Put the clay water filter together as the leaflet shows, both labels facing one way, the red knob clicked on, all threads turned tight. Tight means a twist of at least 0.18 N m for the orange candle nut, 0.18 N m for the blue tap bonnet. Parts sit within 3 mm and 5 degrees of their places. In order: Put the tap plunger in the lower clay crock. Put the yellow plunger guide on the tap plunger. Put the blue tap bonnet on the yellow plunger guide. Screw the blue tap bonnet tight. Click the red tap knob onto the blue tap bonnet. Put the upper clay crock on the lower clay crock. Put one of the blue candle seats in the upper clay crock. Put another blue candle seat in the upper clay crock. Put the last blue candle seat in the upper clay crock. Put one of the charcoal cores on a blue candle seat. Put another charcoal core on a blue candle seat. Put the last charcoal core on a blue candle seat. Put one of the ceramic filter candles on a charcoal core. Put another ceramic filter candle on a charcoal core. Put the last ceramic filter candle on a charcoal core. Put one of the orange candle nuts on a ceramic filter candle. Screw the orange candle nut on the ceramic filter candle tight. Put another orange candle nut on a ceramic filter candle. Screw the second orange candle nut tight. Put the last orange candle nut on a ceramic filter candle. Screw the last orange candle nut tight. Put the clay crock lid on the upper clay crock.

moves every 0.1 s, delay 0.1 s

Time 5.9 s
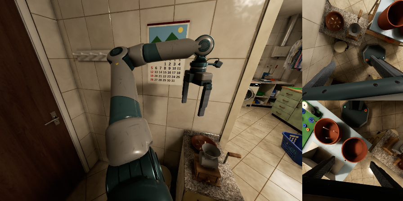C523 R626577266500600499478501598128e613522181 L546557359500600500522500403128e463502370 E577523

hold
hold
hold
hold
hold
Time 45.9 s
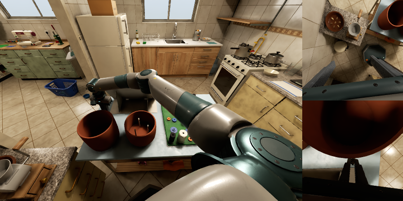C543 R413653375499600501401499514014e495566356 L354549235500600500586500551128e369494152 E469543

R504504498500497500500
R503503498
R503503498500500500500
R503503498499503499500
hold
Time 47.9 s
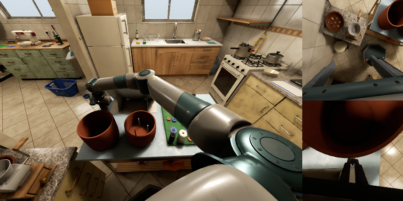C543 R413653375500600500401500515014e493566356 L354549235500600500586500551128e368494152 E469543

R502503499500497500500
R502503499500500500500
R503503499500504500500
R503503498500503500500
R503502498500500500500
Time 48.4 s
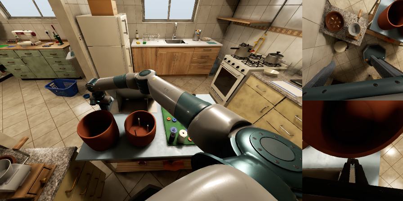C543 R413653375500600500401500514014e494566356 L354549235500600500586500551128e368494152 E469543

R502503498500497500500
R502503497
R502503497499500500500
R502503498499503500500
R501503498
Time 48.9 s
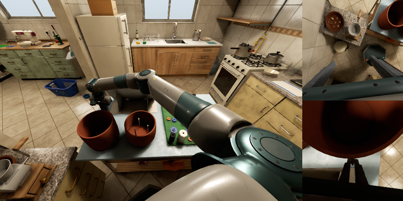C543 R413653375500600501401500513014e494566356 L354549235500600500586500551128e369494152 E469543

R501503498500500500500
R500503498500497500500
R501503499
hold
R501503500500502500500
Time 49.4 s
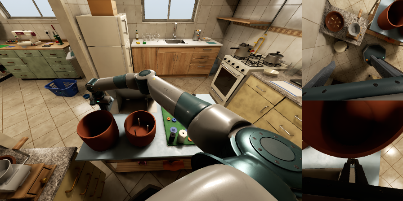C543 R412653375500600500401500513014e493566355 L354549235500600500586500551128e368494152 E469543

R501503500500504500500
R502503501500502500500
R503503501500498501500
R503503501500496501500
R503503501500498500500
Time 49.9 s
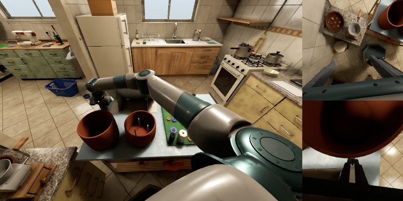C543 R413653375500600500401500514014e493566356 L354549235500600500586500551128e368494152 E469543

R503503501500502500500
R504503501500504500500
R505503500
R505503500500499500500
R505503499500496500500
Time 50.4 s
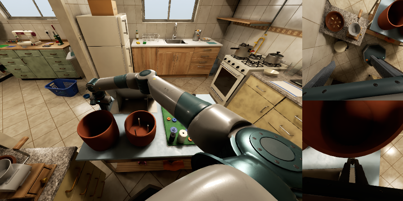C543 R413653375500600500401500515014e494566356 L354549235500600500586500551128e369494152 E469543

R505503499500497499500
R505503498500500499500
R505503498500503499500
R504503498
R503503497499501500500
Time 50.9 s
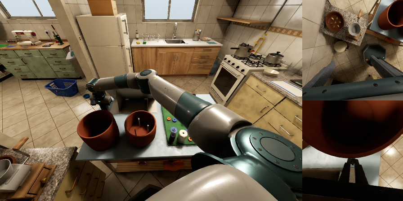C543 R413653375499600501401499514014e495566356 L354549235500600500586500551128e369494152 E469543

R502503496499498499500
R502503496499497499500
R502503497500499499500
R501503497499502500500
R500503496499503500500
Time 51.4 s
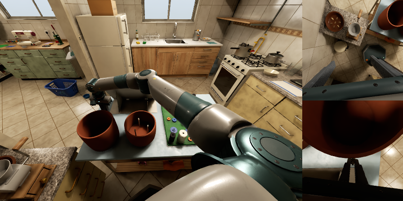C543 R413653375500600500401500513014e494566356 L354549235500600500586500551128e369494152 E469543

R500503497499501500500
R499503497500498500500
R499503498500497500500
hold
R499503499499502500500
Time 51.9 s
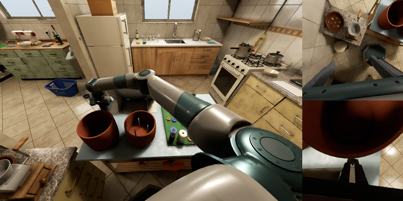C543 R412653375500600501401500513014e493566355 L354549235500600500586500551128e368494152 E469543

R499503500499504501500
R500503500500503501500
R500503501500499501500
R500502501500496501500
R500503502
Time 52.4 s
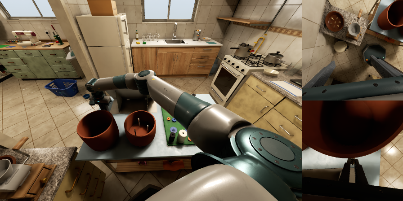C543 R412653375500600500401500515014e493567355 L353549235500600500586500551128e368494152 E469543

R501503502500501501500
R502502501500504501500
R503503502
R503502502500500500500
R504503502500497500500
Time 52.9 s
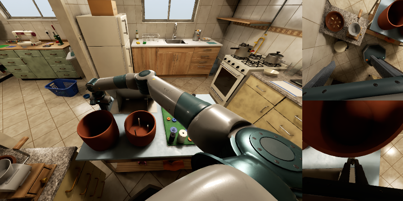C543 R412653376500600500401500515014e493567356 L353549235500600500586500551128e368494152 E469543

R505503501
R505502501501500500500
R506503501501503500500
R506503500
R506503499500501500500
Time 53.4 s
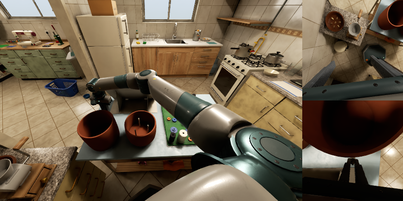C543 R413653376500600500401500514014e495566356 L354549235500600500586500551128e369494152 E469543

R506503498500498499500
R507503498500497499500
R507503497500499499500
R506503497499502499500
R504503497499504499500
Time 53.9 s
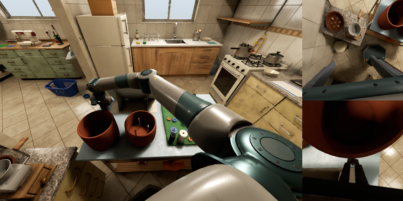C543 R414653375499600501401499512014e496566357 L354549235500600500586500551128e369494152 E469543

R504504497499502499500
R503504496500499499500
R502503496500496499500
R501503496499498499500
R501504497499501499500
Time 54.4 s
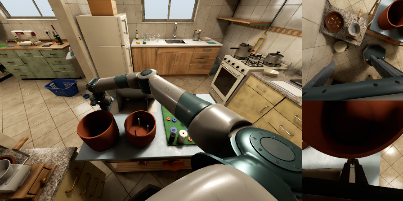C543 R413653375499600501401499513014e496566356 L354549235500600500586500551128e369494152 E469543

R500503497499504500500
R500503497499503500500
R499503497499501500500
hold
hold
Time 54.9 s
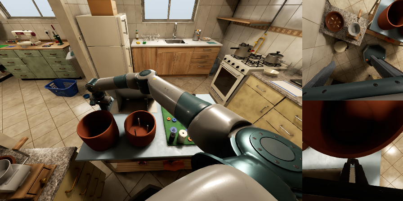C543 R413653375500600501401500516014e494566356 L354549235500600500586500551128e368494152 E469543

R500503497
hold
hold
R501499500500500500532
hold
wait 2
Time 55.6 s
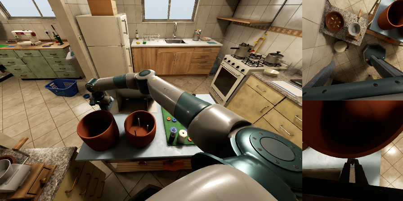C543 R413653375501600501401501515014e493566355 L353549235500600500586500551128e368494152 E469543

hold
hold
R502499499
hold
R501494498500499501500
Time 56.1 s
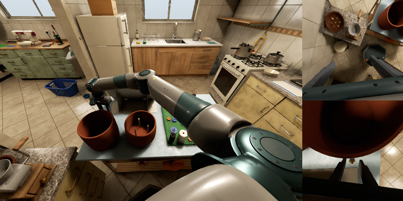C543 R413653375501600500401501515046e494566355 L354549235500600500586500551128e369494152 E469543

R501484498
R500467497
R501446498499499500500
R504429499499500500500
R510419500500502500500
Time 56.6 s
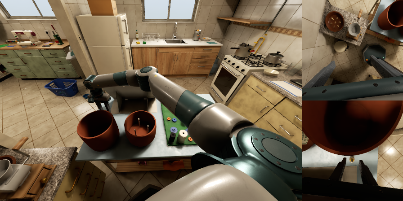C543 R413644374500600500401500514046e495561357 L354549235500600500586500551128e369494152 E469543

R525427499500505500500
R549451499500508500500
R571478500499512500500
R585498500499515500500
R590507500499517499500
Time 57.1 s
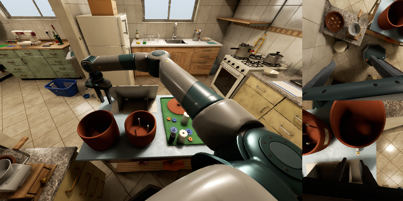C543 R425619374499600501402499522046e511546364 L354549235500600500586500551128e369494152 E469543

R591511498498518499500
R591511498498519499500e584501509
R591512498498520499500e584504504
R591512498499521499500e586503498
R591512498499522500500
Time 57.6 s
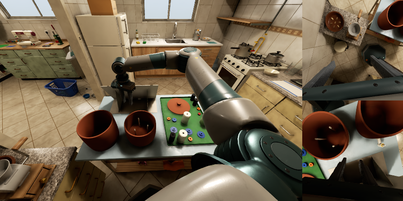C543 R461622374499600500411499546046e546545370 L353548235500600500586500551128e368494152 E469543

R591513498499522500500
R591512499499522499500
R590513499499521499500
R590515498499520499500
R589517498499519499500e577507464
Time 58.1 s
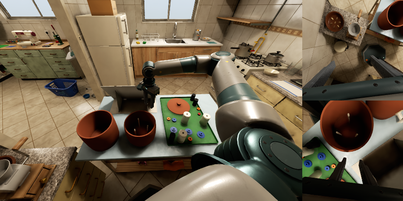C543 R498628374499600500430499571046e582549364 L353548235500600500586500551128e368494152 E469543

R588518498499518499500
R585523498500517500500
R580532498500515500500
R566544498500512500500
R543558499500508499500
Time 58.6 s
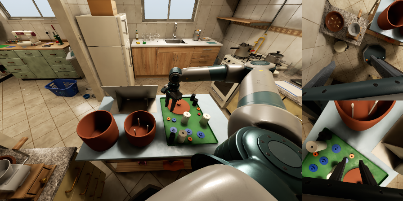C543 R533637373499600500450500587046e613553347 L353549235500600500586500551128e368495152 E469543

R521562499500505499500
R507554499
R502537499e493508506
R501519499
hold
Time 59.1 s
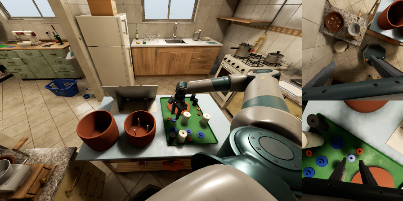C543 R544659373500600499457501590046e617559343 L353549235500600500586500551128e368494152 E469543

hold
hold
hold
hold
hold
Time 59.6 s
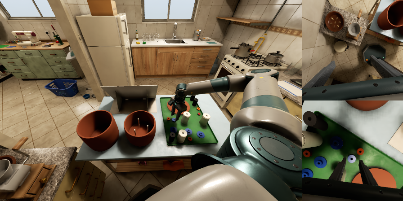C543 R544661373499600499457500590046e617559344 L353548235500600500586500551128e367494152 E469543

R499499499
hold
hold
hold
R500508497
R501516495500499499500
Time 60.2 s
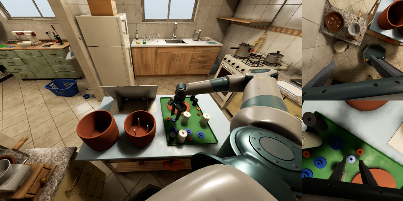C543 R544661373499600499457500590046e616559344 L353548235500600500586500551128e368494152 E469543

R501520495
R501518496
R501514498
R500511499
R500507499
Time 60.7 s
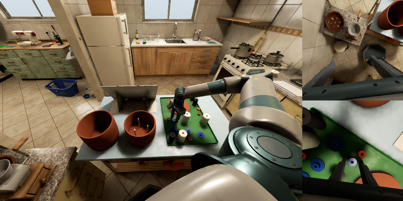C543 R544668372500600499456501590046e615562345 L353548235500600500586500551128e368494152 E469543

hold
hold
hold
R501499499500500501460
R501499499500500500460
R501499499500500500460
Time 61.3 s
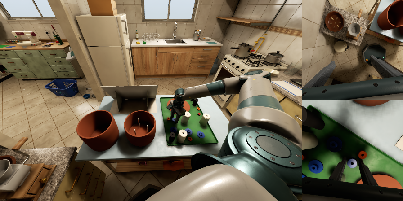C543 R544670372500600499456501590046e614562346 L353548235500600500586500551128e368494152 E469543

hold
R500499500500500500460
R500500500500500500490
R500499499500500500490
R500499499500500500490
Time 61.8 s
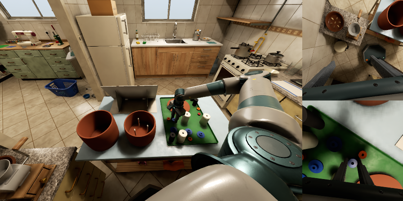C543 R544670372500600499456501590033e614562346 L353548235500600500586500551128e368494152 E469543

R500498499
R500490499
R500479499
R501461499
R500445499
R498430499500497500500e511479492
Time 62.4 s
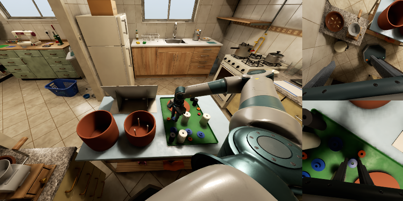C543 R544664372500600499456501590033e616561344 L353548235500600500586500551128e368494152 E469543

R490423499500493500500e505478497
R470432500500485500500e486481513
R447446501500478500500e463486531
R428463501499472499500e442487544
R418472502500468499500e431487547
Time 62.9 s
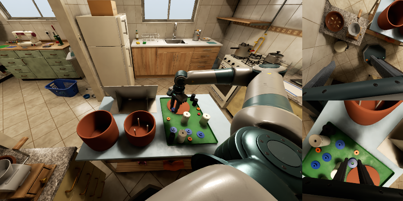C543 R536637372500600500444500583033e615553346 L353548235500600500586500551128e367494153 E469543

R415479501500464500500
R415481500500462501500
R417483500500460501500
R419485500500460501500
R420488500500460501500
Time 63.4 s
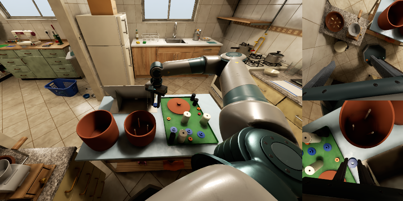C543 R502627373501600499411501545033e585548363 L353548235500600500586500551128e368494152 E469543

R421489501500460501500e423493516
R421490501501460501500
R421490501501459501500
R420489501501459501500
R419489501500460501500
